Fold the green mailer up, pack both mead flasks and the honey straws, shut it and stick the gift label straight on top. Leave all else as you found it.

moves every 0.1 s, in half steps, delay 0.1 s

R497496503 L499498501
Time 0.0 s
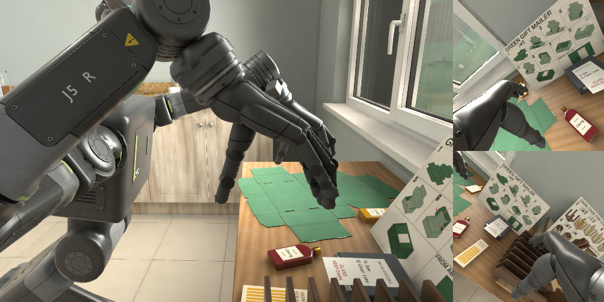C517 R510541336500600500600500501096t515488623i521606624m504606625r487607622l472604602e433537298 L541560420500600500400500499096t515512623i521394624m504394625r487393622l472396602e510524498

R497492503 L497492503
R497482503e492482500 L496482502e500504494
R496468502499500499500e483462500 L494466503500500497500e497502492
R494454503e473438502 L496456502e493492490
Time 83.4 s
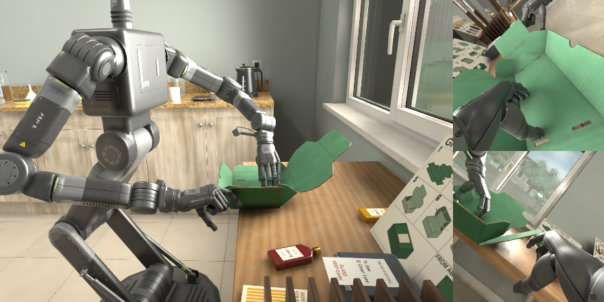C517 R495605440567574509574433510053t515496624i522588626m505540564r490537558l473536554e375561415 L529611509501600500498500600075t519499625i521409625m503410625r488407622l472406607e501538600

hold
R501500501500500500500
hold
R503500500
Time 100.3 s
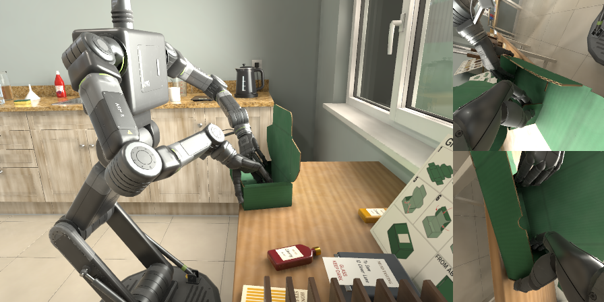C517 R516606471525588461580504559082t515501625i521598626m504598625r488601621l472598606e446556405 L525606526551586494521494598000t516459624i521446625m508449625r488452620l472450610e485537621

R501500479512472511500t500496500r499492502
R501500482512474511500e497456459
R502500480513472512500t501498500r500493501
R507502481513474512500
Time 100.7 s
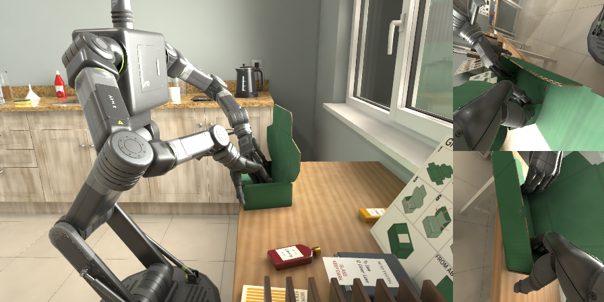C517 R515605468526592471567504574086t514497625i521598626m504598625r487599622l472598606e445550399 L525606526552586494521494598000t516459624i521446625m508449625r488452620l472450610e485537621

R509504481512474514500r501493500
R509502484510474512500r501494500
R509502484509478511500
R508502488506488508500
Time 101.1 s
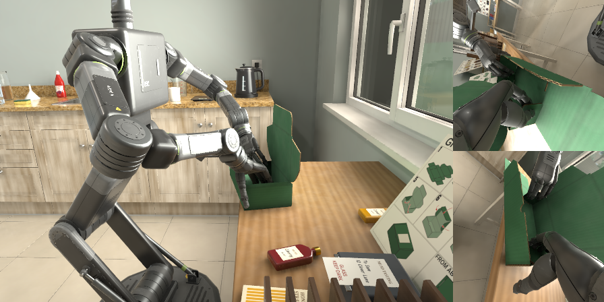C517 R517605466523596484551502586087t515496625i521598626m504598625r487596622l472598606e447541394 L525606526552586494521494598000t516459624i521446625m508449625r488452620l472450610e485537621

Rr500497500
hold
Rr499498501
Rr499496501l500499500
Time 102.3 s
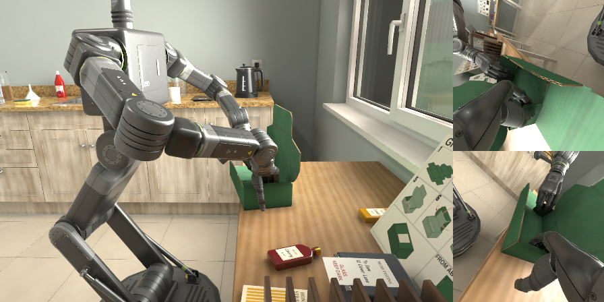C517 R523605463510599499511500599075t515503625i521591626m504594625r488597622l473595607e458534397 L525606525552586494521494598000t516459624i521446625m508449625r488453620l472450610e485537621

R525498496500464514500t500503500
R527496498499464513500t500503500
R518496501499472510500t500503500i499500500
R510498504499484504500t500503500i499500500
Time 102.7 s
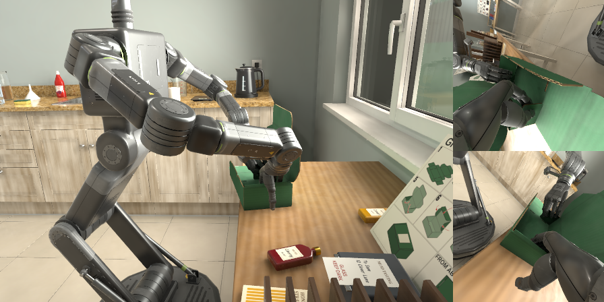C517 R528605463501600500485500599073t515506625i521594625m504594625r488597622l473596606e468535406 L525606525551586494521494598000t516459624i521446625m508449625r488453620l472450610e485537621

R503500506t500503500i500499500
R500500506i500499500
R500502506t500503500e504494501
R500502506
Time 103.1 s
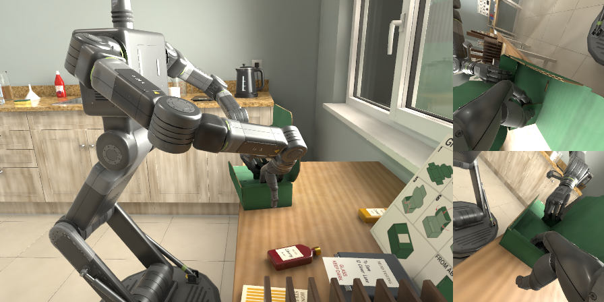C517 R528605464500600500481500598070t515509625i521594625m504593625r488597622l473597606e471535409 L525606525551586494521494598000t516459624i521446625m508449625r488453620l472450610e485537621

R500502506
R500502506t500502500
R502502504t500502500
R502500504
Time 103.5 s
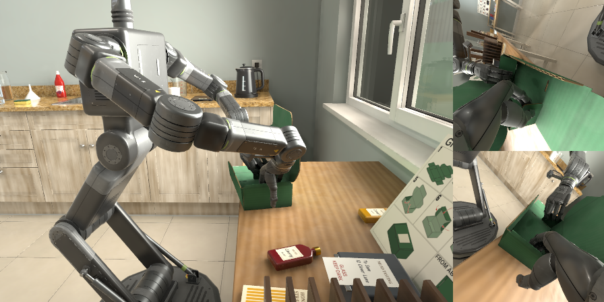C517 R528605465500600500481500598068t515511625i521594625m504593625r488597622l473597606e471534410 L525606525551586494521494598000t516459624i521446625m508449625r488453620l472450610e485537621

R502500504t500502500
R500502506
R500502506t499502500
R500502506
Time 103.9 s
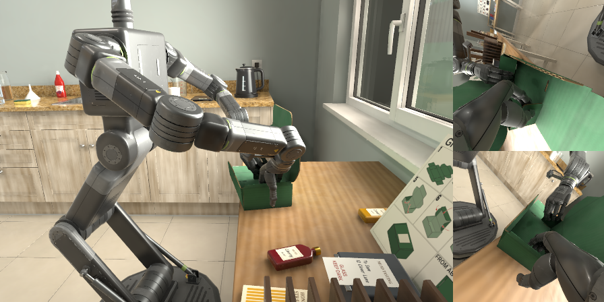C517 R528605467500600500481500598066t516513625i521594625m504593625r488597622l473597606e471535410 L525606525551586494521494598000t516459624i521446625m508449625r488453620l472450610e485537621

R502500504t500502500 L499522504
R502502504 L502516504502500504500
R502504504 L502510504502500507500
R500506503t500501500 L503506503
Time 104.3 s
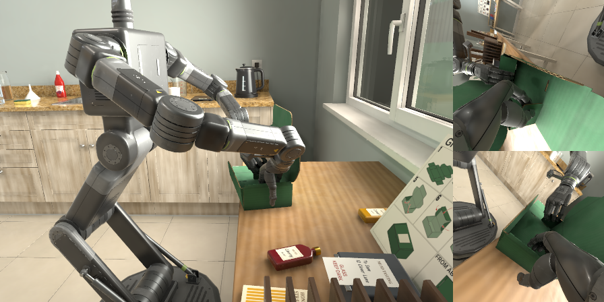C517 R528606468500600500481500598064t515515625i521594625m504593625r488597622l473597606e472535411 L525606526550587494521494598000t516459624i521446625m508449625r488452620l472450610e485536621

R500506500 L503502500502500504500
R499508499t500503499i500496500m500498500r500499500l499499501 L503496500500500503500
R499510499t500504499 L503494500
R499508499t500504499i500495500m500497500 L503496500499500501500
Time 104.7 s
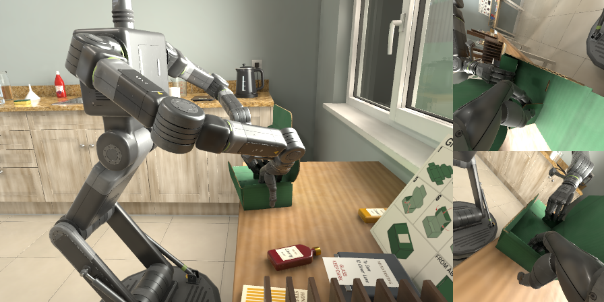C517 R528608468500600500481500598059t515517624i521592625m504592625r488596622l472596607e471536411 L526605526548588494521495598000t517459624i521446625m508448625r488452620l472450610e486535621

R498506496t500504500i500495501m500497500r500499500l500501499
R498506496m500497500l500502499
R498506496t500504500i500495501m500497500r500499500l501493503
R499504499t500505499i500494500m500497500r500499500l500491503
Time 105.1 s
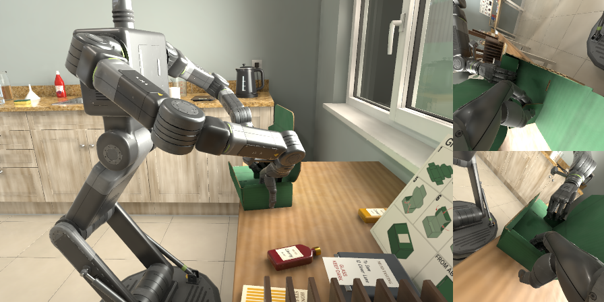C517 R528609468500600500481500598053t515521624i521589626m504589625r488596622l472596606e471537412 L526605526547588494521495598000t517458624i521446625m508448625r488451621l472450610e486535621

Rt500506499i500494500m500497500r500498500l500497501
Rt500506499i500493500m500496500l500499500
Rt500506499i500493500m500496500r500498500
Rt500507499i500492500m500495500r500498500
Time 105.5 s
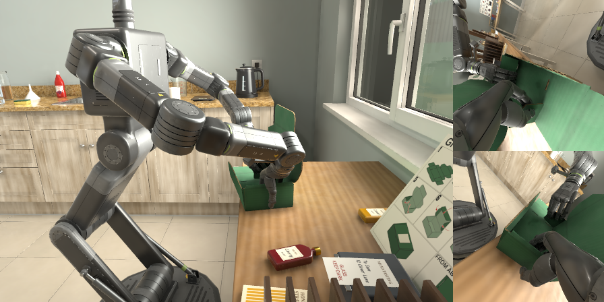C517 R528609468500600500481500598044t516527623i520586626m504586625r488594622l473587610e471537412 L526605526547588494521495598000t517458624i522446625m509448625r488451621l472450610e486535621

Rt501507498i500491499m500495499r500498500
Rt501507498i500491499m500495499r500498500
Rt501508498i500490499m500495499r500497500
Rt501509498i500490499m500495500
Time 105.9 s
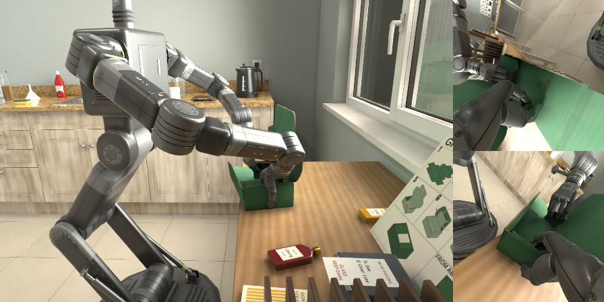C517 R528609468500600499481501598035t516532622i520582625m504582625r488591621l473586610e471537412 L526605526547588494521495598000t517458624i522446625m509448625r488451621l472450610e486535621

Rt501510498i500490499m500495500r500497500
Rt501511497i500489499m500494499r500497500l499503499
Rt501513497i500488499m500494499r500497500 Lm496513493r501505497
Rt501513496i500487499m500494499r500497500
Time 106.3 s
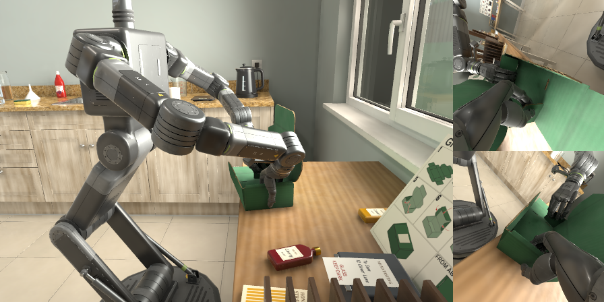C517 R528609467500600499481501598031t516534622i520580625m504580625r488588621l473586610e471537412 L526605526547588494521495598000t517458624i522446625m509448625r488451621l472450610e486535621

Rt501514495i500486498m500493499r500497500
Rt501515495i500485498m500492499r500496500
Rt501516494i500485497m500492498r500496500
hold
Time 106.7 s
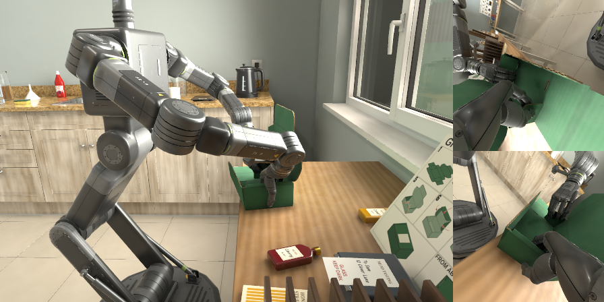C517 R528609467500600499481501598028t516536622i521579626m504579626r488584621l473586610e471537412 L526605526547588494521495598000t517458624i521446625m508448625r488451620l472450610e486535621

Rt501518493i500484497m501492498r500496500
hold
Rt502519493i500483497m500491498r500496500
Rt502519492i500482496r500496500
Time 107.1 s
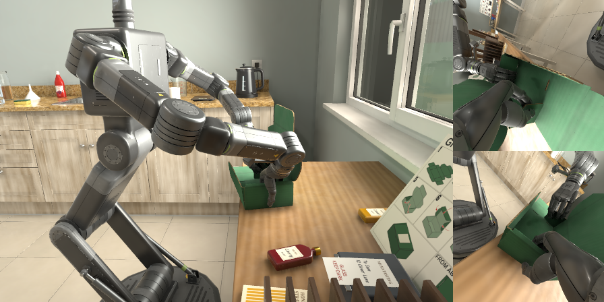C517 R528609467500600499481501598026t516537621i521578625m504578625r488579621l473587610e471537412 L526605526547588494521495598000t517458624i521446625m508448625r488451620l472450610e486535621

Rt502520492i499481496m500491497r500496500l499502499
Rt502521491i499481496m500490497r500496499
Rt502522490i499483496r500495499
Rt502523490i500482496m500492498
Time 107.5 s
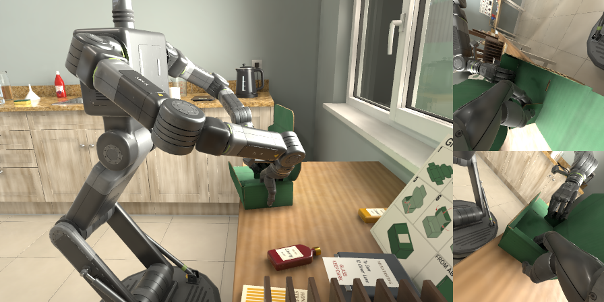C517 R528609467500600499481501598020t516539621i520575625m504574624r488575621l473585610e471537412 L526605526547588494521495598000t517459624i521446625m508448625r488452620l472450610e486535621

Rt503523489i500481496r500496500 Lt504461477r500503499
Rt503524489m501491498
Rt503525488i499480495m501490498r500497500
Rt503526487i499479494r500496500
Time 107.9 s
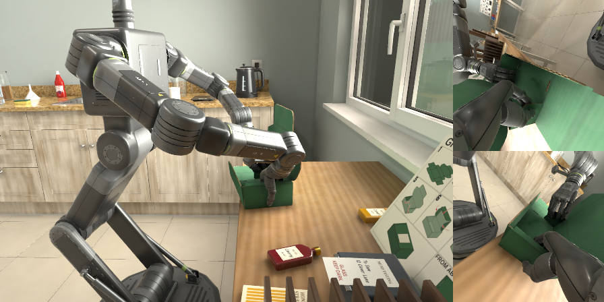C517 R528609467500600499481501598017t516541621i521573625m504573624r488572621l473585610e471537412 L526605526547588494521495598000t517458624i521446625m508448625r488452620l472450610e486535621

Rt503527486i499478494m500490497
Rt503528485i500477493m500489496r500495499
hold
Rt504529484i500477493r500495499
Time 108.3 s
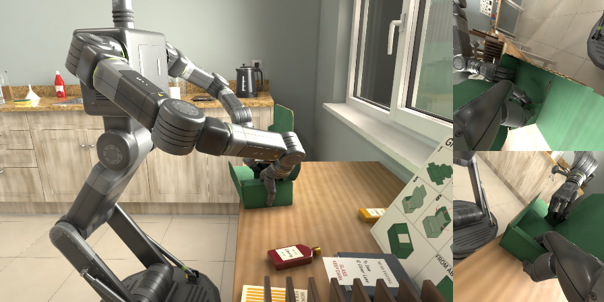C517 R528609467500600499481501598015t516542621i521572625m504572625r488570621l473585610e471537412 L526605526547588494521495598000t517458624i521446625m508448625r488453620l472450610e486535621

hold
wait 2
Lt503462476i498523488m497513492r501503499
hold
hold
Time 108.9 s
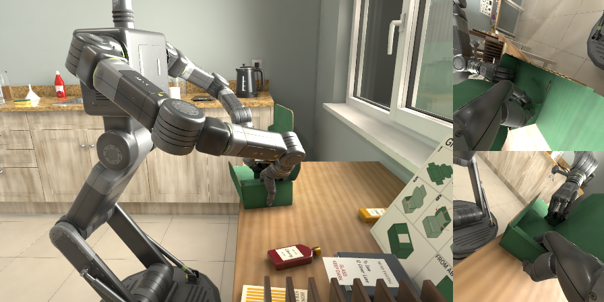C517 R528609467500600499481501598015t516542621i521572625m504571624r488570621l473585610e471537412 L526605526547588494521495598000t516458624i521445625m506449625r488453620l472450610e486535621

Rt503528484m500490497r500495499
hold
hold
R499500499
R499502499t503528485m501490497r500494498 Lt502463477i499524487m502513492
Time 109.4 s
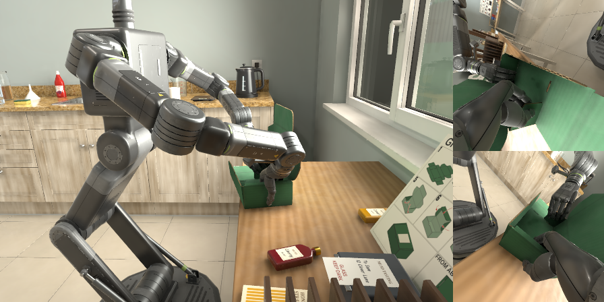C517 R528609468500600499481501598014t516542621i521572625m504571625r488570621l473585610e471537412 L526605526547588494521495598000t516458623i520445625m503449625r488453620l472450610e486535621

R497504500
R497504500
R499504499
R499504499 Lm503514492
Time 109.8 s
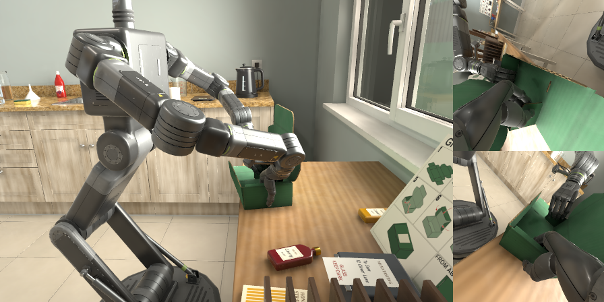C517 R528610468500600500481500598014t516542621i521572625m504571625r487569621l473586610e471537412 L526605526547588494521495598000t516458623i520445625m502450624r488453620l472450610e486535621

hold
hold
R499502499 L499496499t500474487i500517493m501509495r500502499
R499500499 L499494499t500494498i500504499m500502499r500501500
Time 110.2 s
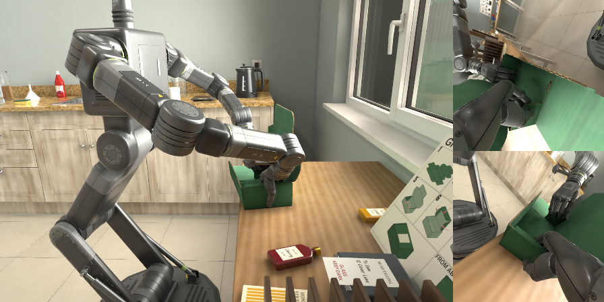C517 R528610468500600500481500598014t516543621i521572625m504571625r488569621l473586610e471537412 L526605526547588494521495598000t516458623i520445625m504449625r488453620l472450610e486535621

L500494500t500501500i499499500m499499500r500499500l500499500
L500488500t499501500i498499500m499498500r500498500l500498500
L490452499t499501499i499498499m499498499r500497500l500497500
L480414495499496501500t499501499i499498499m500498499r500497500l500497500
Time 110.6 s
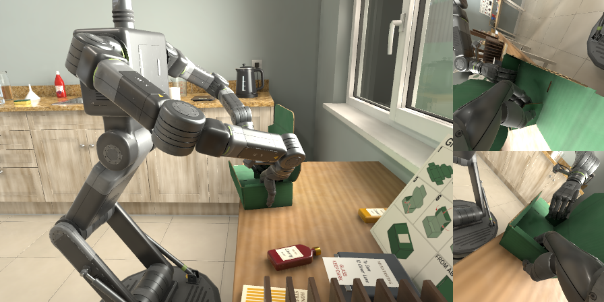C517 R528610468500600500481500598014t516543621i521572625m504571625r488569621l473586610e471537412 L526604526547588494521495598000t517461624i521443626m503448625r488452621l473449610e486535621

R497500500500500500500 L474412487494484506500t499506500i499493500m500491500r500491500l500493500
Rt502526486i499477493r501494498 L478434477489474509500t499513501i500488501m500485501r500487500l499483500
L482462472486468509500t499518501i501484501m501482501r500482501l500482500
L486478471485464510500t500519501i501482500m501481501r500481501l500483500
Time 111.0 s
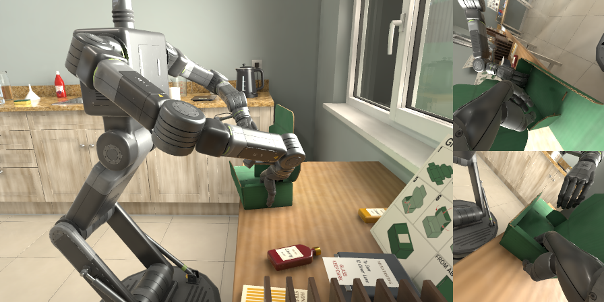C517 R528610468500600500481500598013t516543621i521572625m504571625r488569621l473586610e471537413 L522589523545589495511500599013t515466624i520437625m503440625r488443620l472441610e485532623

L486488471485464510500t500514500i501488500l500487500
L486490471485464510500i500494500r500488500l500489499
L486490471486464509500i500499500
L488490472486464509500e494542472
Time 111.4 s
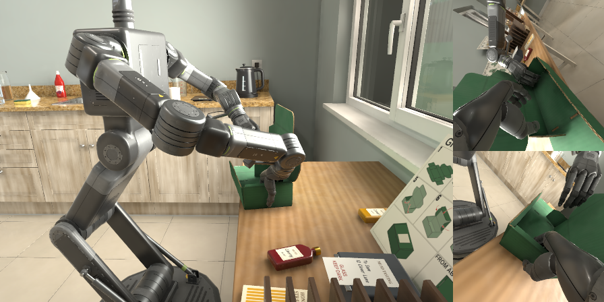C517 R528610468500600500481500598013t516543621i521571625m504571625r488569621l473586610e471537413 L520586517540592496486511598050t515485624i521420626m504421626r488424622l472421610e483540620

L488492472485464510500l500499500e494544469
L489492471485466510500
L486492471485466510500
L488490472486466509500
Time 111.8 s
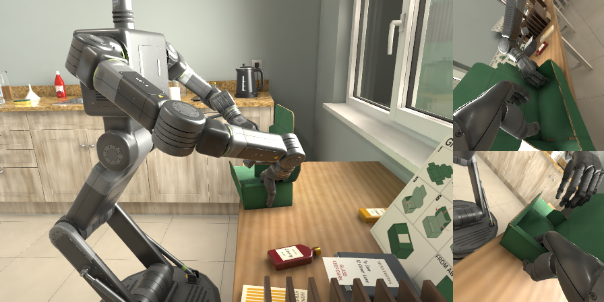C517 R528610468500600500481500598013t516543621i521571625m504571625r488569621l473587610e472538412 L517585511534594495460519590051t515486624i521420626m504421626r488420621l472418609e482549613

L488492472486464509500
L488492472486464509500
L488492469485464510500
L486492468486464509500
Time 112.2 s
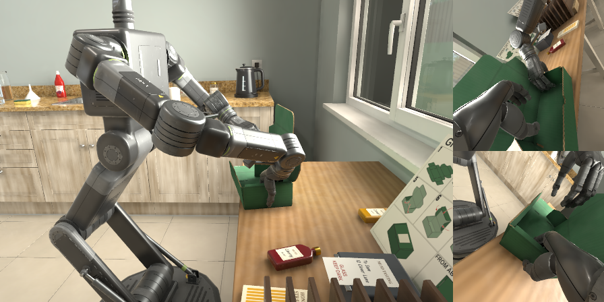C517 R528610468500600500481500598013t516543621i521571625m504571625r488569621l473587610e472538412 L515583506529595493438524574051t515486624i521420626m504421626r488420621l472418609e478560604

L486494465487464507500
L485496458487464507500
L484500447487464505500e476540412
R499500499 L483504434490464502500e476536397
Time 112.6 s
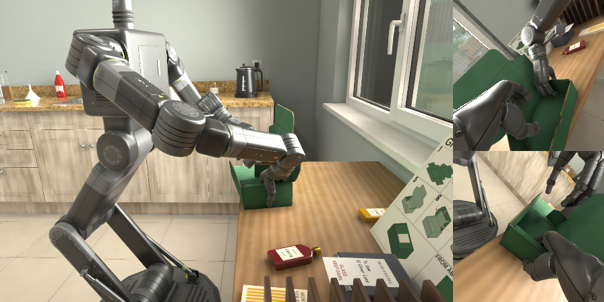C517 R528610468500600500481500598013t516543621i521571625m504571625r488569621l473587610e472538412 L513582498525596490419527552051t515486624i521420626m504421626r488420621l472418609e474570590

L479512417494462497500e468534376
L476518403497462494500e464526361
Rt502525487l500501500 L474518393497462492500e466512358
L476520397497464492500e491490373
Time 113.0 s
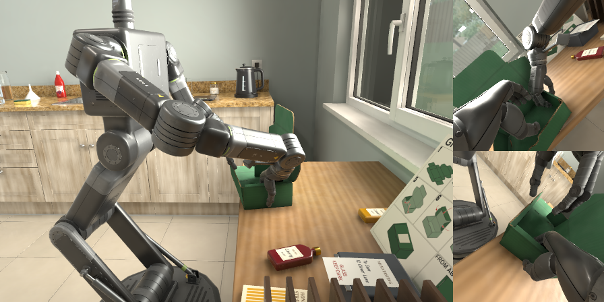C517 R528611467500600500481500598013t516543621i521571625m504570625r488569621l473587610e471538412 L509585482528596492408529527051t515486624i521420626m504421626r488420621l472418609e468577565

L482528428498474493500e510482416
L492536465498486496500e517484464
Ri499476492m500489497 L497526492e511494491
hold
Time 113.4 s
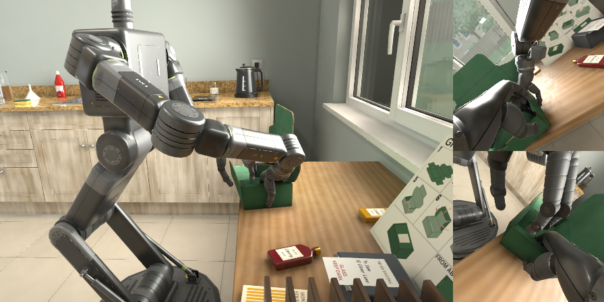C517 R528611467500600500481500598012t516544621i521571625m504570625r488569621l473588610e471538412 L506591466534594497406534509051t515486624i521420626m504421626r488420621l472418609e468574547

hold
hold
hold
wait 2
L497498506
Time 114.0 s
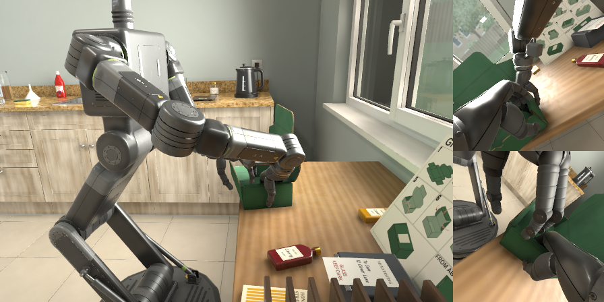C517 R528611467500600500481500598012t516543621i521571625m504570625r488568620l473588610e471538412 L506592466534594496406534509051t515486624i521420626m504421626r488420621l472418609e469574547

hold
hold
hold
Rt501522489i499479493m500491497 L496506502e506498503
Rt500515494i498483495m500494498 L493514504500502500500e510496507
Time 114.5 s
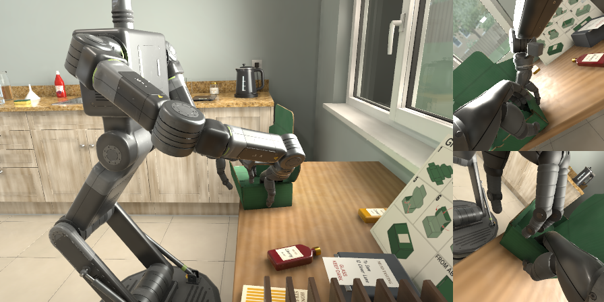C517 R528611467500600500481500598012t516543621i521570625m504570625r488568620l473588610e471538412 L506592466534594496406534509051t515486624i521420626m504421626r488420621l472418609e469574547

Rt499510497i498486496m500495498r501496499l500501500 L496516504e513496507
Rt499507498i499488497m501496499r501497499 L497512503e514494505
Rt499506498i500490497m501497499r500498499 L499512501e514494502
Rt500506498i500491498m501498499r500499500l500501500 L500514503e514494502
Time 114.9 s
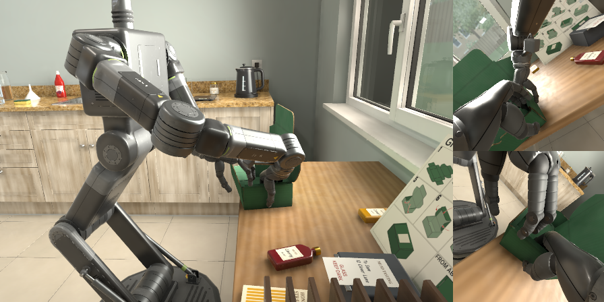C517 R528610467500600500481500598014t515541622i519570625m504570625r489567620l473588609e471538412 L505594466534594496407535509051t515486624i521420626m504420625r488420621l472418609e471573548

Ri500492498r499500500 L500516503e514494502
L502518504m501501501e514494502
Rt500506498i500493499m500498500 Lm501502501
hold
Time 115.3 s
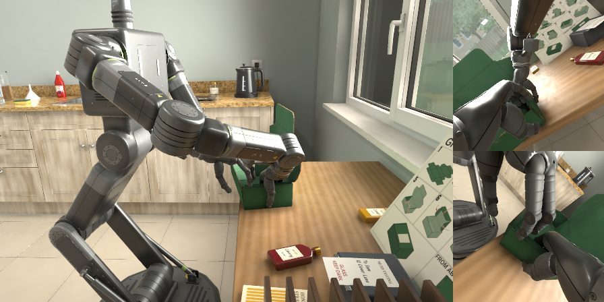C517 R528610467500600500481500598015t515540622i520570625m505570625r488568620l472589609e471538413 L505595466536593495407536509052t515486624i521420626m504419624r488420621l472418609e474572548

Rm500499500
Rt500505498 Lm500503502
Lm500504502
Rt501516494i500487497m500495499
Rt503529485i500479493m500491497r501497499l500499500 L503516503
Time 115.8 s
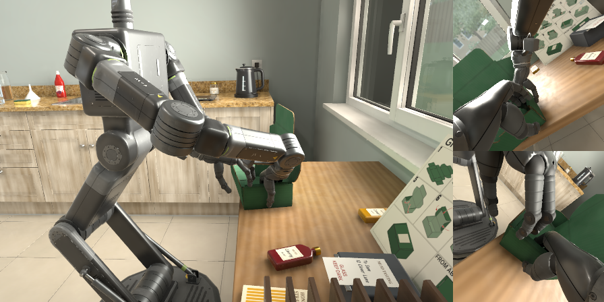C517 R528610467500600500481500598015t515540622i520571625m505570625r488568620l472589609e471538412 L505595466536593495407536509052t515486624i521420626m504418624r488420621l472418609e475572549

Rt504532483i500478493m500490497r501496499 L503518503
Ri500478492m500490496r500497500l500498500 Lm501504503
Rm500491497l500498501 L502520504m501504503
Ri501479493r499498500 Lm501504503
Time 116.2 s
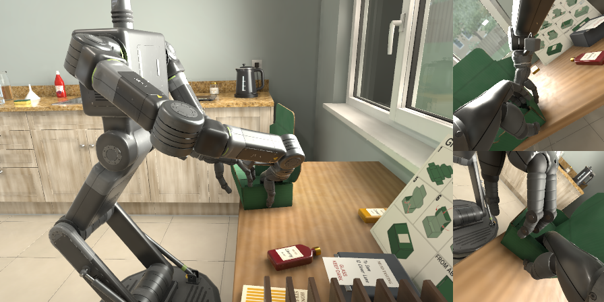C517 R528611467500600500481500598007t515545621i519568625m504567624r488566620l473588609e471538412 L505595466536593496407537509052t515486624i521420626m504419624r488420621l472418609e475572548

Rr500497500 L502522504
Rl500501500 L502524504
Lm500504502
Ri499479492r500496499
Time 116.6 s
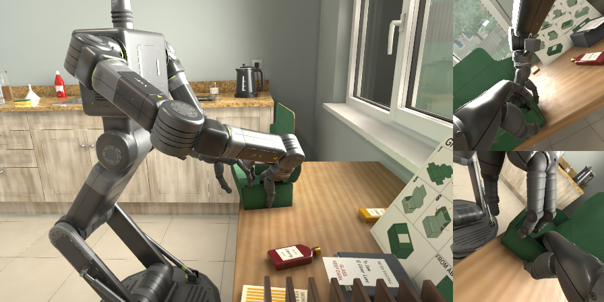C517 R528611467500600500481501598007t515545621i521567625m504566624r488565621l472587610e471538412 L505595466537593495408537509052t515486624i521420626m504419625r488420621l472418609e475572548

Lm500505502
hold
Lm501505502
Rt504525486i499481494m500493498
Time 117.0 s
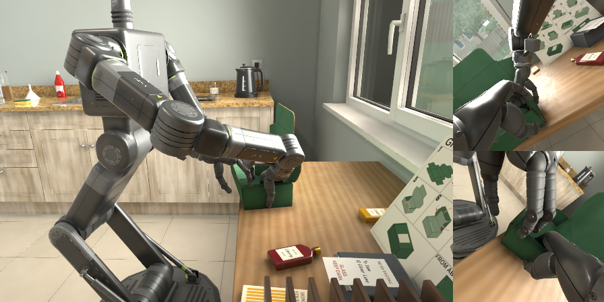C517 R528611467500600500481501598007t515545621i521567625m504566624r488564621l472587610e471538412 L505595466537593495408537509052t515486624i521420626m504419625r488420621l472418609e475572548

Rt503520490i499484495m500495498r500497499l500502499 L502526504
Rt502516493i500486496m500496499r500498500 L502528504
Rt502514494i501488496m500497499 L503530506
Rt502512495i501489497m500498499 L503532506m500506502
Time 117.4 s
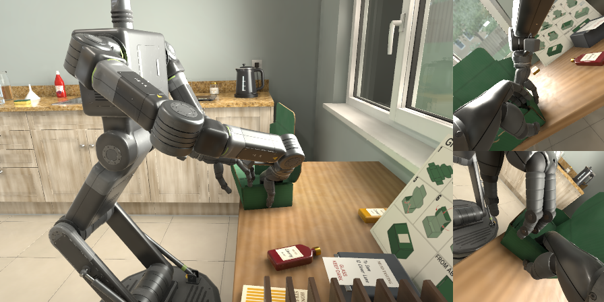C517 R528611467500600500481500598008t515543622i520567625m504566625r488564621l473586610e471538412 L505595466538593495408538509052t515486624i521420626m504419625r488420621l472418609e475572548

Rt502512495i500490497
Ri500491497 L503534506
Rt501511496m500499500
Ri500492498 Lm500507502
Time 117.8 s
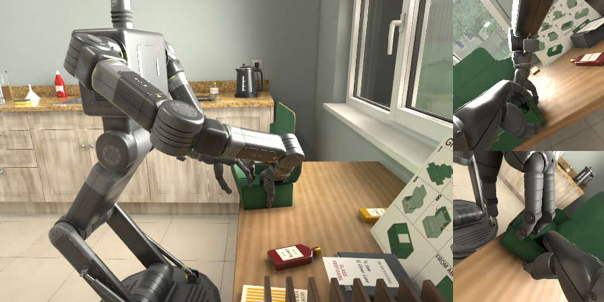C517 R528611467501600500481501598009t515543622i521567625m504566624r488564621l473586610e471538412 L505595466538592495408539509052t515486624i521420626m504419625r488420621l472418609e474572548

hold
hold
Rt501507498i500493499 L503532508m501508502
Rt501504499i500495499m501500500l499504499
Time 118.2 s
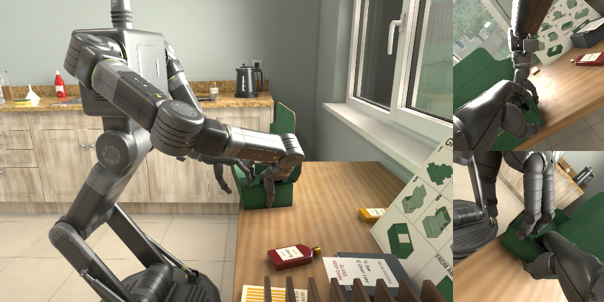C517 R528610467500600500481500598010t515542623i521567625m504567625r488564621l473586610e471538412 L505595466538592495408539509052t515486624i521420626m504419625r488420621l472418609e474572548

Rt501503499i500496499 L503532508m501509502
Rt501503499i500497499m500501500 L503532508
Rt501502499i500498499m499500500r500499500l500502499 Lm500509502
L503532508
